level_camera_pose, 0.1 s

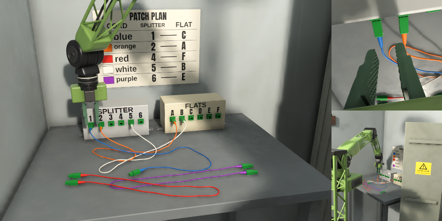R -256 364 939, 0 100 0, 96 0 29, 26. Base. Camera 444, 0 32 95, 100 1 0
R436591485500600500596500529026 B500500500

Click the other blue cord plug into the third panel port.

R440590480500600500590500545026
